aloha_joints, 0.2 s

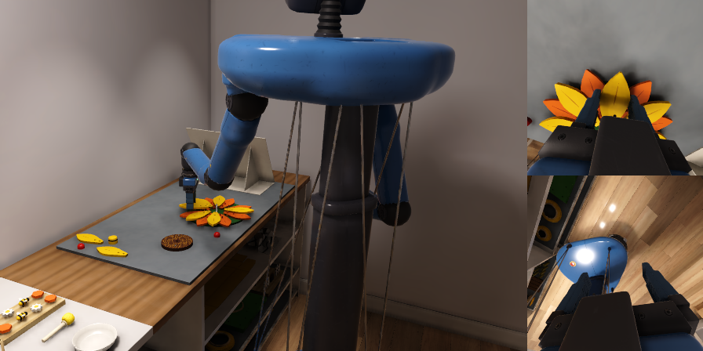R joints 0 -32 128 0 -96 0, 240 -215 768, 0 0 -100, 0 -100 0, 94. L joints 3 30 67 0 -97 64, 615 241 806, 0 1 -100, 92 -40 0, 51. Torso joints 657. Base. Camera -1100 683 1527, 87 -39 -32, -40 -92 4
[0.045, 0.531, 1.163, -0.006, -1.693, 1.118, 0.54, -0.005, -0.557, 2.237, 0.000, -1.679, 0.004, 1.00, 0.657, 0.000, 0.000, 0.000]

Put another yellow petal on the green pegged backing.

[0.044, 0.532, 1.148, -0.006, -1.679, 1.120, 0.44, -0.005, -0.557, 2.237, 0.000, -1.679, 0.004, 1.00, 0.657, 0.000, 0.000, 0.000]
